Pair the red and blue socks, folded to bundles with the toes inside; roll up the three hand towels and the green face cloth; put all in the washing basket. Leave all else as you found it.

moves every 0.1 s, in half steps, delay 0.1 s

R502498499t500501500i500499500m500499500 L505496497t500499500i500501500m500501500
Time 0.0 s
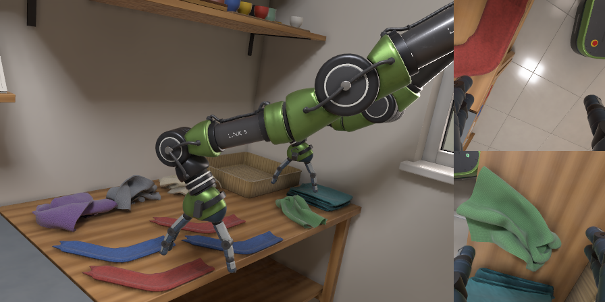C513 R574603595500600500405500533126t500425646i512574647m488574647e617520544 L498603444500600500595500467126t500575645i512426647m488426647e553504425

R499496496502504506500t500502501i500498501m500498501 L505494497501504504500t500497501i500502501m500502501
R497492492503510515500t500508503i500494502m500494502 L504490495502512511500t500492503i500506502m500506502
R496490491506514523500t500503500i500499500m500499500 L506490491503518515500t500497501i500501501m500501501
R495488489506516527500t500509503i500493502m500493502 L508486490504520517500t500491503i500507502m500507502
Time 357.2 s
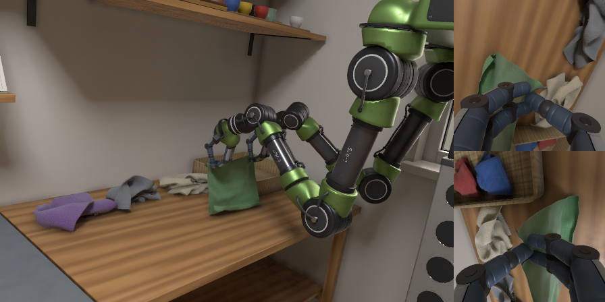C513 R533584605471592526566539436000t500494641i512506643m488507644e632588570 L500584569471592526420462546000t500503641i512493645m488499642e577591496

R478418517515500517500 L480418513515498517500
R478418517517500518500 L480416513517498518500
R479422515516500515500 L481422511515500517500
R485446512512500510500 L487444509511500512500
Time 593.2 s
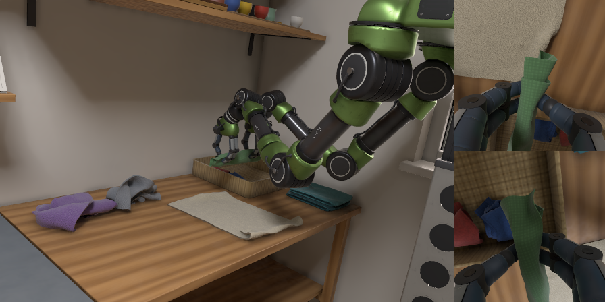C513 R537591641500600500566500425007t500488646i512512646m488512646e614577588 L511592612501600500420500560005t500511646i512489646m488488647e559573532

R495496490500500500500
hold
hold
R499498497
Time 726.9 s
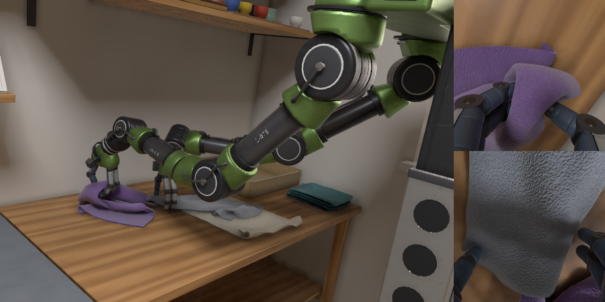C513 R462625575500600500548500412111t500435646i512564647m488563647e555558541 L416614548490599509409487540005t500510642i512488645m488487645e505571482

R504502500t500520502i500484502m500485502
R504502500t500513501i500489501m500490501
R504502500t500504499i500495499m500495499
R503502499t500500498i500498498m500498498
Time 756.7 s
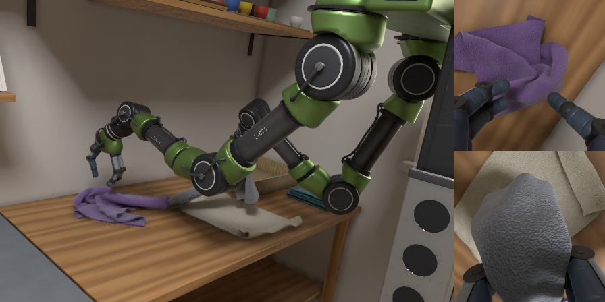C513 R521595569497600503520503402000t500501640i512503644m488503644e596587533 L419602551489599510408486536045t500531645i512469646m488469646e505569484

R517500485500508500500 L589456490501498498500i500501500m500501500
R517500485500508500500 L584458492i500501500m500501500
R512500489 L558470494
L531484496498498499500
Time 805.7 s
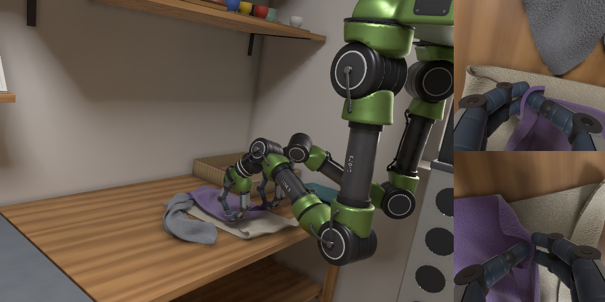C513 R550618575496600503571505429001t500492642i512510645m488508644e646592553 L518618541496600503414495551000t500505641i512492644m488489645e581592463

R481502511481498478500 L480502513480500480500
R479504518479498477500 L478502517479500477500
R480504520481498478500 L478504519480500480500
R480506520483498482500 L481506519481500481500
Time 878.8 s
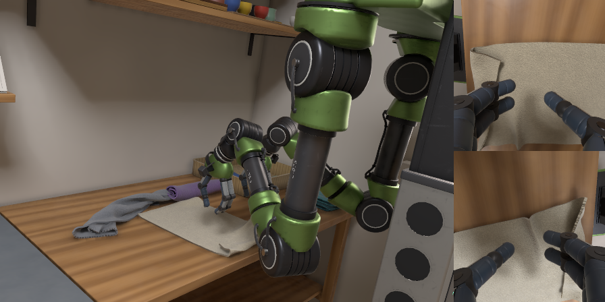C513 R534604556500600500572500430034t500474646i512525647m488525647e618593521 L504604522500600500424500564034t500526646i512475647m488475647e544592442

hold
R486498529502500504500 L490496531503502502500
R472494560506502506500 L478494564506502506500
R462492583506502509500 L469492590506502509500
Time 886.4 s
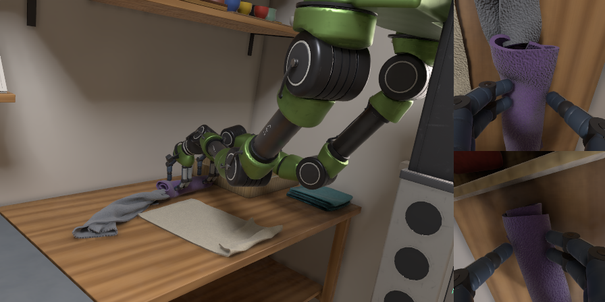C513 R491618633478595520560529426038t500472645i512527647m488527647e581578553 L467618604478595520429470564039t500529646i512472647m488472647e523567500

R480496516504500505500 L477494518504500505500
R485496512 L485496512
hold
hold
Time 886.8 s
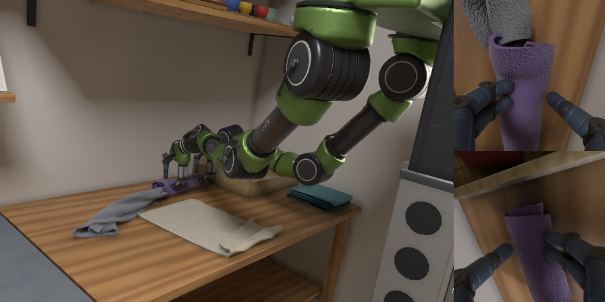C513 R488618636476595522560532427038t500472645i512527647m488527647e579576555 L463617607476595521430468563039t500529646i512472647m488472647e521563503

hold
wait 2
R503484495 L502482494i500501499
R506468490m500501500 L505468489i500500499
R509456482 L505456482
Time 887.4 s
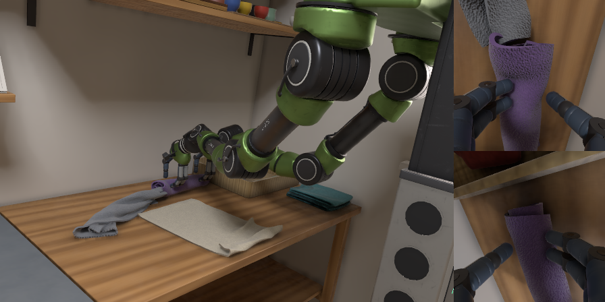C513 R488617636476594522560532427038t500472645i512527647m488527647e579576555 L463617607476595522430467563039t500529646i512472647m488472647e521563503

R507454474501498498500 L502456475501500498500
R501458458 L491458459500496496500i500499501
R491460443499496494500 L480460445500490493500
R483462426497494493500 L470464431500486493500
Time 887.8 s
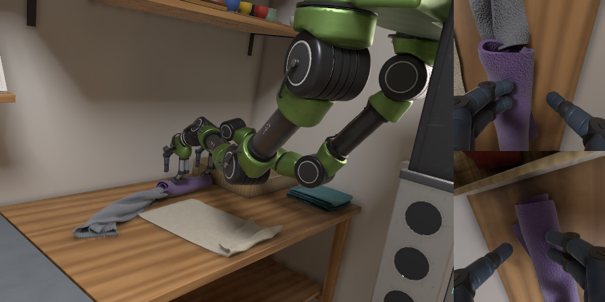C513 R489610633476594522560532427039t500472645i512527647m488528647e580577553 L463609603476595522429468563039t500529646i512472646m488472647e521566499

R479462418495494492500 L465464424498484492500
R479464413495494492500 L463466420498484492500
R479464413497494493500 L461464419498482492500
R479464413497494493500 L461468419498482492500
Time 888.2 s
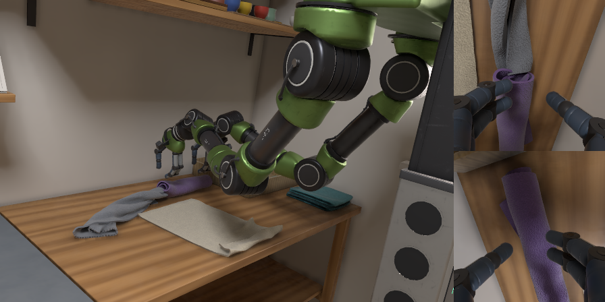C513 R486604619479596519564529429039t500472645i512527647m488528647e578578549 L458603591479596520422471556039t500529646i512472647m488472647e520571493

R481466417497496493500 L464468423498484492500
R487476442 L476478445
R493488470497498498500 L489488472499494497500
R499494490
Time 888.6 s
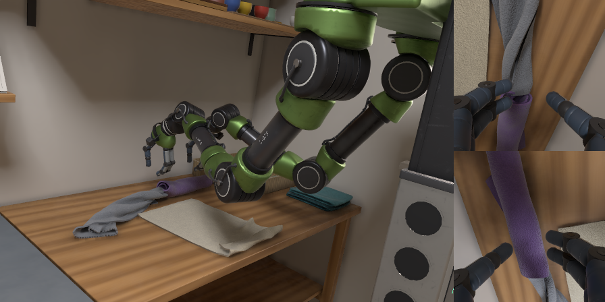C513 R483598606482597518567525430039t500472645i512527647m488528647e576578544 L451598578482597518416475549039t500529646i512472647m488472647e518574488

L501498498
hold
hold
hold
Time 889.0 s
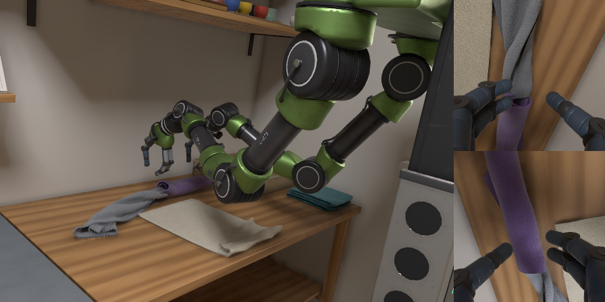C513 R482598605482597516567524430039t500472645i512527647m488528647e576578544 L451598577482597517416476548039t500529646i512472647m488472647e517574488

hold
L501496498
hold
hold
hold
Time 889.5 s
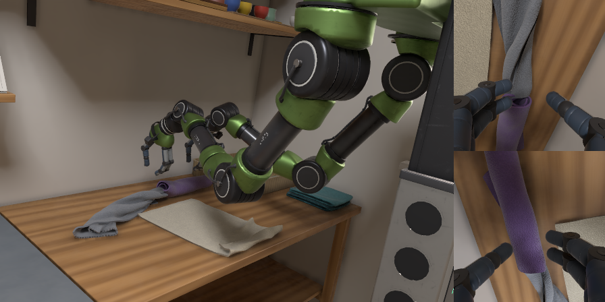C513 R482598605482597516567524430039t500472645i512527647m488528647e576578544 L451598577482597517416476548039t500529646i512472647m488472647e517574488

R498490473499496497500 L490490468498492496500t500503500i500498500m500497500
R495482445499490494500 L476482437497484493500t500504500i500497500m500496500
R493476425497488493500 L465476414496476491500t500505500i500496500m500495500
R492472419496486491500 L462474407498474489500t500503500
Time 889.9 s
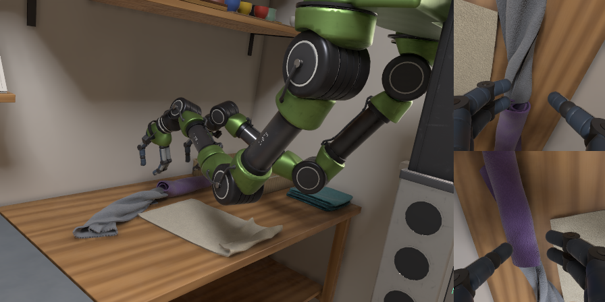C513 R482597601483597515569523432039t500472645i512527647m488528647e575578543 L449596573483597515413478545043t500531646i512471647m488470647e517574486

R492472419496486491500 L463474408498474489500t500504500i500495500m500496500
R491472421496486491500 L462474410496474491500
R493474422495486492500 L462474410496474491500t500505500i500495500m500495500
R493474425495486492500 L466476415496476491500
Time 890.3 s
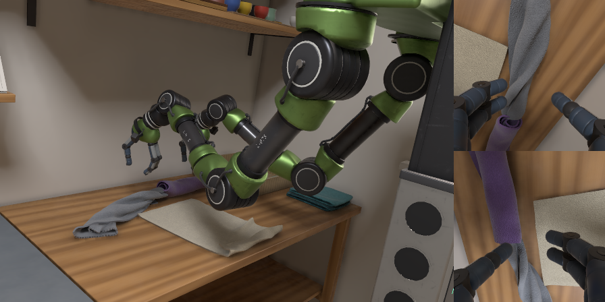C513 R480592585487598512576518438039t500472645i512527647m488528647e573578539 L442592555487599511406485529053t500535646i512465647m488466647e514576482

R496482446 L477482438497484493500
hold
hold
hold
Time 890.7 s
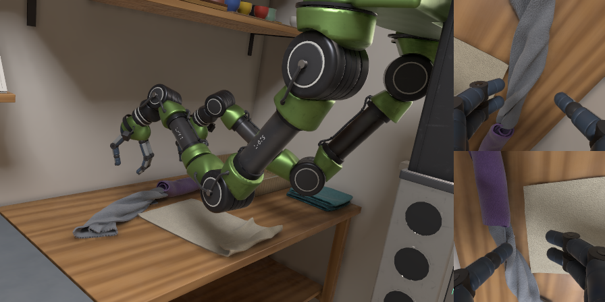C513 R479589577489599510580515442039t500472645i512527647m488528647e572578537 L438589545490599509403488521059t500539646i512463647m488463647e511576479

hold
hold
hold
L494508465501494498500t500503500i500497500m500497500
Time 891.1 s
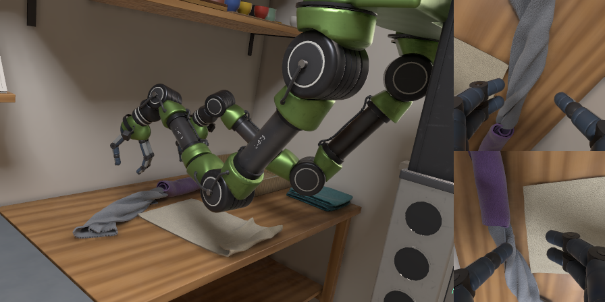C513 R479589577489599510580514442039t500472645i512527647m488528647e571577537 L438589546490599509403488521059t500539646i512463647m488463647e511576479

L486518432499490497500t500504500i500496500m500496500
L479526406498486496500t500505500i500495500m500495500
L479526399496486495500
L479526399496486495500t500504500i500495500m500496500
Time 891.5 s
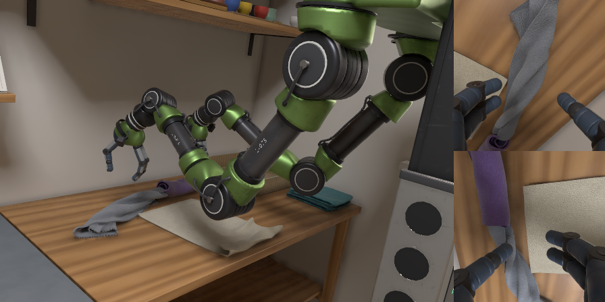C513 R479589577489599510580514442039t500472645i512527647m488528647e571577537 L435592535491599508402490515067t500543646i512459647m488459647e511579474

L479528399496486495500t500504500m500496500
L479528399498484496500t500505500i500495500m500495500
L480526405498486496500
L488518433498490496500
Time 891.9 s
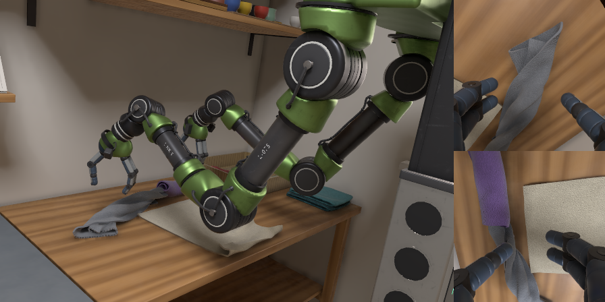C513 R479589577489599510580514442039t500472645i512527647m488528647e571577537 L431597517494600506400493507076t500547646i512454647m488454647e512582466

hold
hold
hold
L503498499
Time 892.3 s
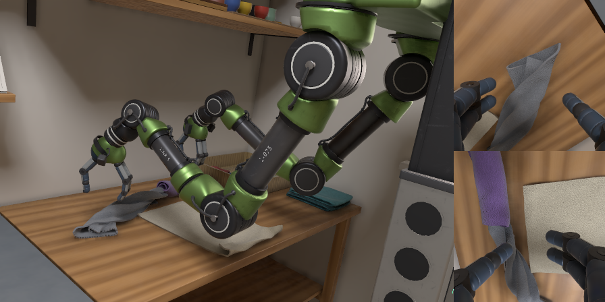C513 R479589577489599510580514442039t500472645i512527647m488528647e571577537 L430599511495600505400495504079t500549646i512453647m488453647e513583462

hold
hold
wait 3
R479502470500496500500t500498501i500501500m500501500 L514484474t500495500i500504500m500504500
R456504442500494500500i500502500m500502500 L525468445t500491500i500508500m500508500
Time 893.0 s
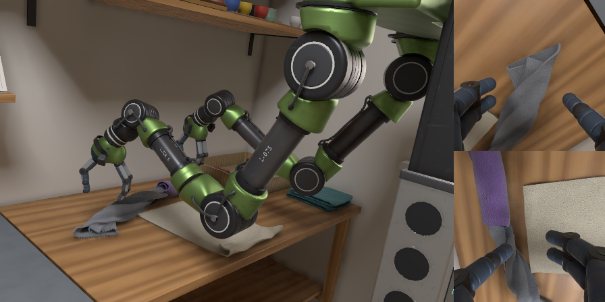C513 R479589577489599510580514442039t500472645i512527647m488528647e571577537 L430599511495600505400495504079t500549646i512453647m488453647e513583462

R438504418501492498500t500498500 L532458423t500497500i500502500m500502500
R433504411501492498500t500498500i500503500m500502500 L533454417t500489499i500508499m500508499
R433506411500490500500 L533456417t500495500i500505500m500505500
R435506412500490500500t500498500i500502500m500502500 L535456418t500492500i500508500m500511500
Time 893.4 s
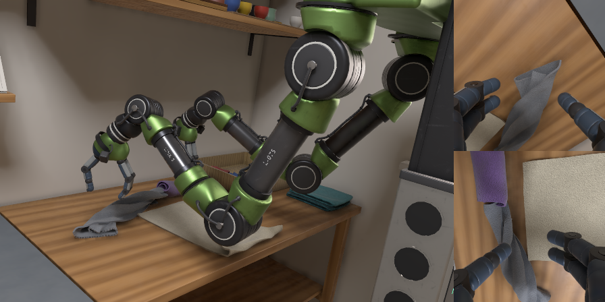C513 R470590565490599510582514445043t500469646i512529647m488530647e566575533 L434593500495600505400494503067t500542646i512458647m488458647e516586458

R434506413500490500500t500498500 L536456421t500495500i500511500m500511500
R438504418500492500500 L534458424t500495500i500505500m500505500
R459502441 L524468447t500495500i500505500m500505500
R480500468 Lt500498500
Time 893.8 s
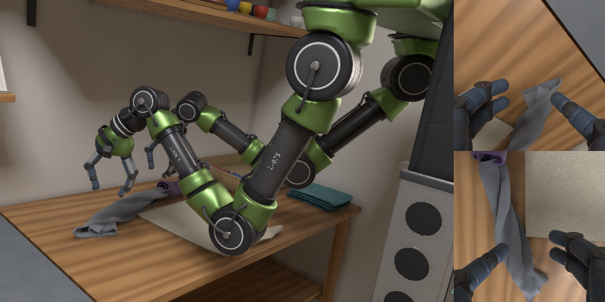C513 R458592551490599509585513450047t500467646i512531647m488531647e559570527 L439586486495600505400494503047t500533645i512469647m488469647e519587453

Lt500492499i500507499m500507499
Lt500498500i500502500m500501500
Lt500494499i500504499m500504499
Lt500501500i500499500m500498500
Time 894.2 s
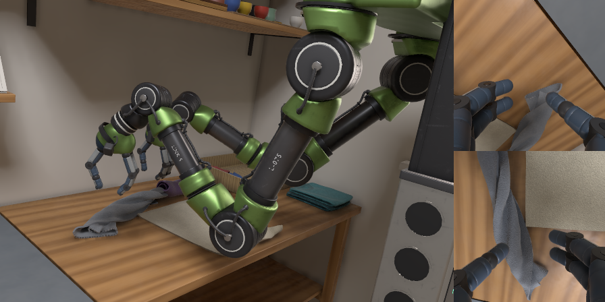C513 R455592546490599509586513450047t500467646i512531647m488531647e557568526 L441584482495600505400495503038t500528645i512472646m488473646e519588452

hold
hold
R504498500 L503498499
hold
hold
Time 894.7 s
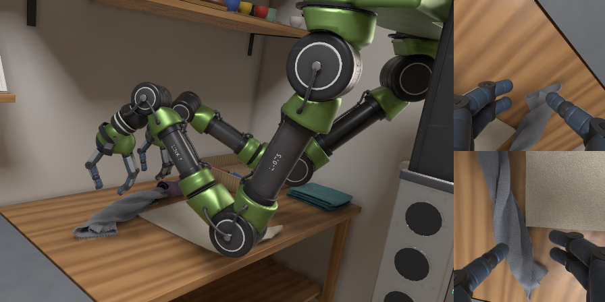C513 R455592546490599509586513450047t500467646i512531647m488531647e557568526 L441584482495600505400495503039t500528645i512472646m488472646e519588452

R504498500
hold
hold
B500504500
B500514500
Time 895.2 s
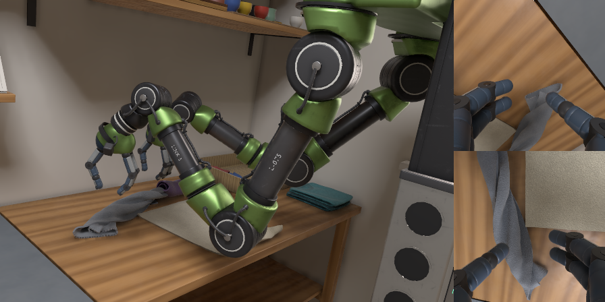C513 R455592547490599509586513450047t500467646i512531647m488531647e557568526 L441584482495600505400495503039t500528645i512472646m488472646e519588452

B499528501
B498540501
B498548502
B498550502
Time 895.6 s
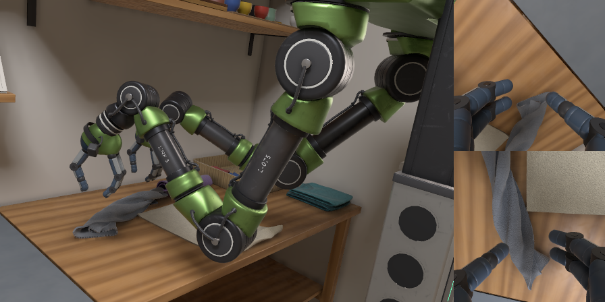C513 R447592536490599509586513450047t500467646i512531647m488531647e550568517 L432584472495600504400495503039t500528645i512472646m488472646e512588443

B499547501
B499538501
B499526501
B499511500
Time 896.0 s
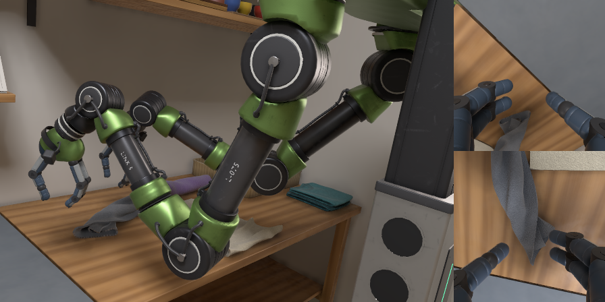C513 R433592520490599509586513451047t500467646i512531647m488531647e537568502 L419585456495600505400495503039t500528645i512472646m488472646e499588428

hold
hold
hold
hold
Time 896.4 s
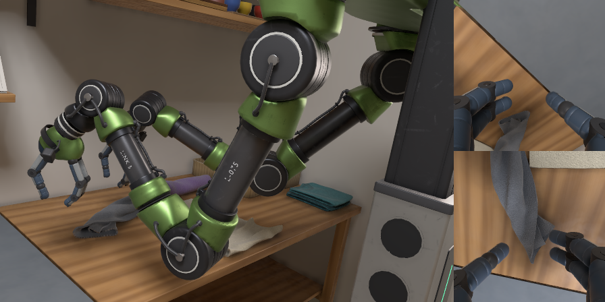C513 R434592520490599509586513451047t500467646i512531647m488531647e535569500 L419584456495600504400495503039t500528645i512472646m488472646e497588426

hold
hold
hold
hold
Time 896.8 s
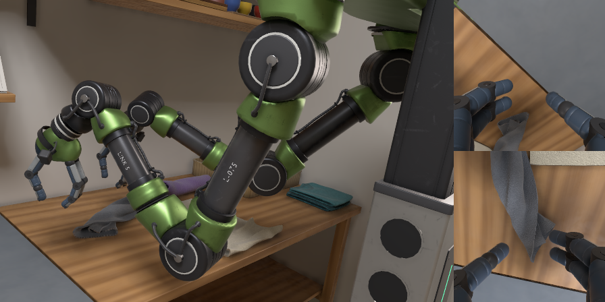C513 R433592519490599509586513451047t500467646i512531647m488531647e535568499 L419584455495600505400495503039t500528645i512472646m488472646e497588425

hold
hold
hold
R487520482497498501500i500501500m500501500 L503498492
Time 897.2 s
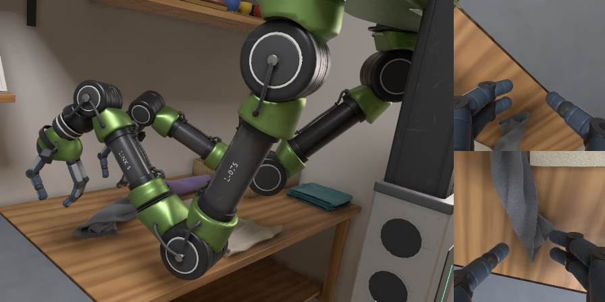C513 R433592520490599509586513451047t500467646i512531647m488531647e535568500 L419584455495600505400495503039t500528645i512472646m488472646e497588425

R472540466496496502500t500499500 L501496487500498500500
R461556454493494503500 L502494482
R458558451493492503500i500501500m500501500 L501494479
R458560451493492503500 L502494478500498500500
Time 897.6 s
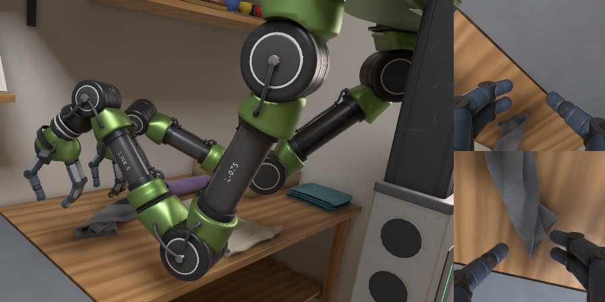C513 R428599514489599506587513453048t500467646i512532647m488532647e534567498 L419584453495600505400495502039t500528645i512472646m488472646e497588425

R459560450495492504500i500501500 L502496478
R457560449495494504500 L503496481500498500500
R461556454495494504500 L502494482500498500500
R474538467495496504500 L501496487
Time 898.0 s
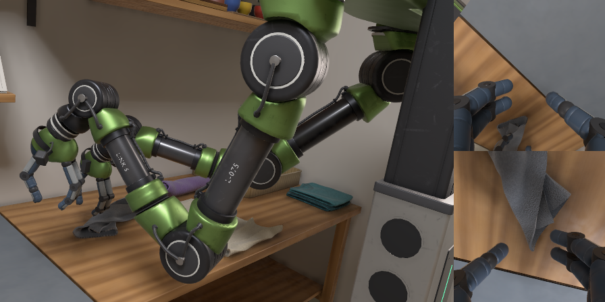C513 R420610505488599503589512456049t500466646i512533647m488533647e530563496 L419583449495600505400495501039t500528645i512472646m488472646e497588424

R489518484
hold
hold
hold
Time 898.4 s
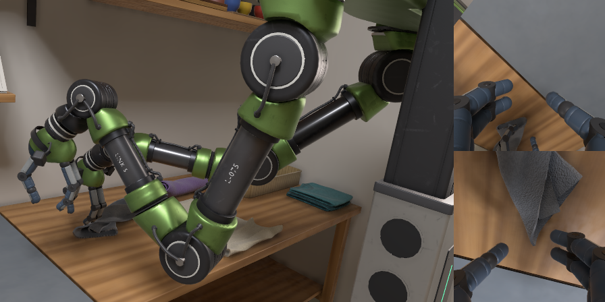C513 R417613502487599501589512457049t500466646i512533647m488533647e527561494 L418583448495600505400495501039t500528645i512472646m488472646e497588423

hold
hold
R502498501
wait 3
R501514498501506498500t500501500i500499500m500499500
R500530496501512498500
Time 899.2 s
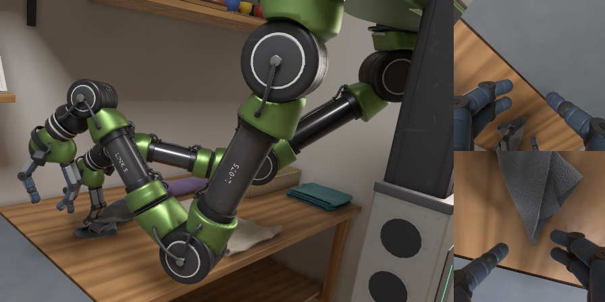C513 R417613502486599501589513457049t500466646i512533647m488533647e527561494 L418583448495600505400495501039t500528645i512472646m488472646e497588423

R501540491502518497500t500504499i500497499m500497499
R501540491501518498500t500501500i500499500m500499500
R502536494501514498500t500504499i500497499m500497499
R505534496t500500501i500499500m500499500
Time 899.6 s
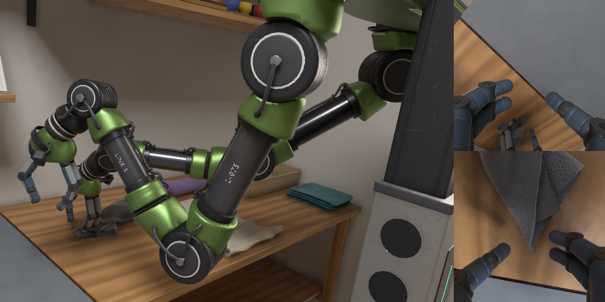C513 R416620501488599503585511449045t500469645i512531646m488531646e525558493 L418583448495600505400495501039t500528645i512472646m488472646e497588423

R504528498
R503522499m500501500
R503514499t500499500
Ri500501500
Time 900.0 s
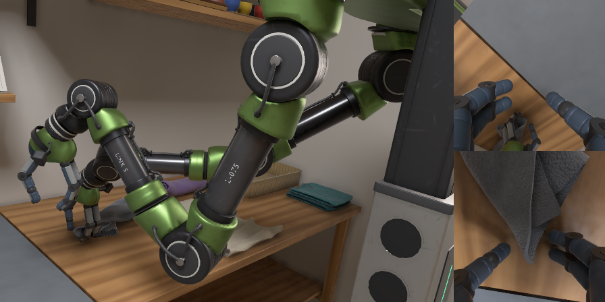C513 R417626501489599503584511447044t500469646i512530646m488530646e523555492 L418583448495600505400495501039t500528645i512472646m488472646e497588423

R504500500
hold
Ri500501501
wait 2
R503502502
Rt500502499i500499500m500499500
Rt500507499i500496500m500496500
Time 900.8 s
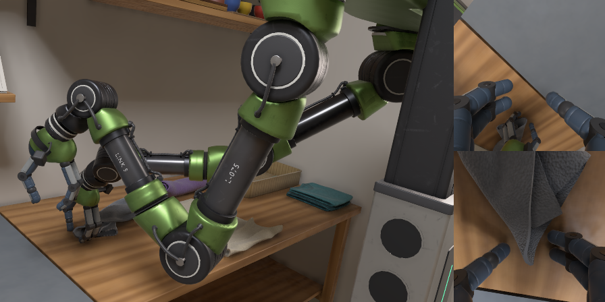C513 R417626501489599503584511447045t500468646i512530646m488531646e523555492 L418583448495600505400495501039t500528645i512472646m488472646e497588423

Rt500511498i500492499m500493499
Rt500513497i500490498m500491498
R502500501t500511497i500490498m500491498
Rt500495502i500503501m500501501
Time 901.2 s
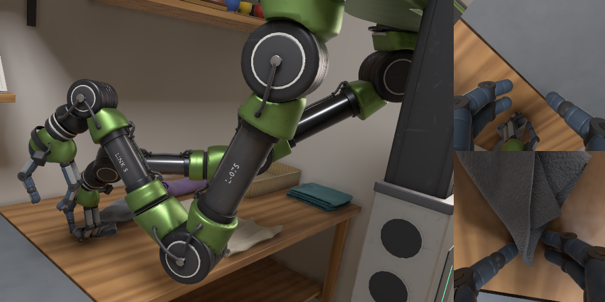C513 R417626501489599503584511447025t500480643i512522645m488523645e522555492 L418583448495600505400495501039t500528645i512472646m488472646e497588423

Rt500496503i500503502m500503502
R503498499t500499501i500500501m500500501
Rt500498501i500502501m500500501
R504502500
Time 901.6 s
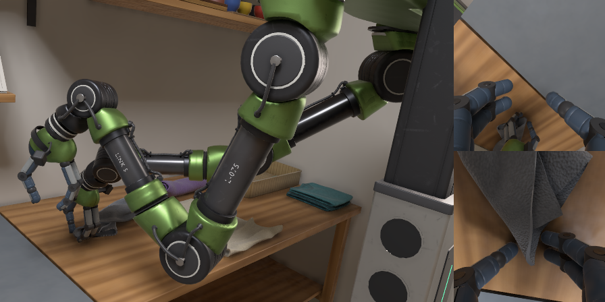C513 R416626501489599503584511447027t500479645i512522646m488523646e522555492 L418583448495600505400495501039t500528645i512472646m488472646e497588423

Rt500500501i500501500
Rt500505499i500498500m500498500
Rt500511497i500494499m500493499
Rt500516494i500488497m500488497
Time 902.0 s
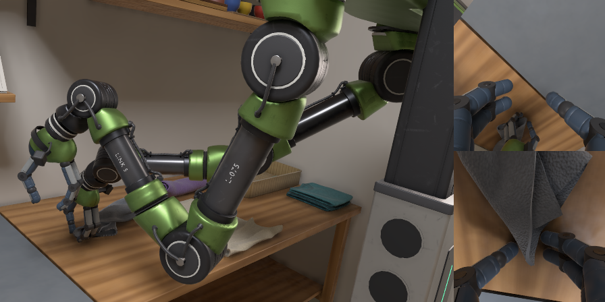C513 R417626501489599503584511447025t500480645i512521646m488523646e522554492 L418583448495600505400495501039t500528645i512472646m488472646e497588423

Rm500489497
Rt500505499i500495499m500495499
Rt500498502i500500501m500500501
R503498499t500496503 L504496500
R503500499t500496502i500502501m500502501
